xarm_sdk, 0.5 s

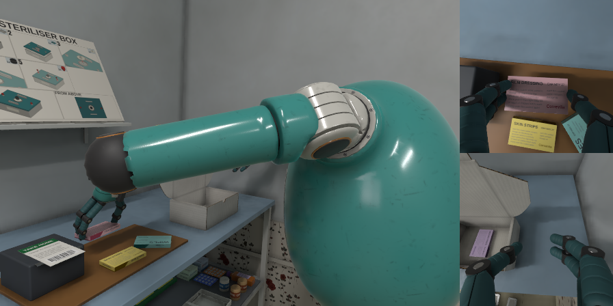R 514 -334 163, 64 11 -76, 17 -99 0, 44, tips 0 -31 145, 12 30 147, -12 30 147. L 571 276 78, 37 9 -93, 14 -99 -4, 91, tips 0 57 146, 12 -47 147, -12 -55 147. Base. Camera -129 742 398, 54 -83 -14, -84 -55 5
right.set_servo_cartesian([514.2, -333.6, 163.1, -179.9, -40.4, 9.8])
right.set_gripper_position(294)
right.move_thumb(0.0, -31.1, 145.4)
right.move_index(11.5, 29.7, 146.6)
right.move_middle(-11.5, 29.7, 146.6)
left.set_servo_cartesian([571.4, 276.1, 78.3, -177.3, -22.0, 6.8])
left.set_gripper_position(614)
left.move_thumb(0.0, 57.1, 146.0)
left.move_index(11.5, -47.3, 147.0)
left.move_middle(-11.5, -54.9, 146.8)
base.move(0.0, 0.0, 0.0)

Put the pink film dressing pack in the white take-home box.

right.set_servo_cartesian([514.1, -333.7, 162.6, -179.9, -40.4, 9.8])
right.set_gripper_position(299)
right.move_thumb(0.0, -31.5, 145.7)
right.move_index(11.5, 30.0, 146.7)
right.move_middle(-11.5, 30.0, 146.7)
left.set_servo_cartesian([538.0, 171.9, 126.7, -177.2, -22.6, 4.5])
left.set_gripper_position(520)
left.move_thumb(0.0, 55.4, 145.3)
left.move_index(11.5, -48.0, 146.5)
left.move_middle(-11.5, -49.1, 146.5)
base.move(0.1, 0.0, 0.0)
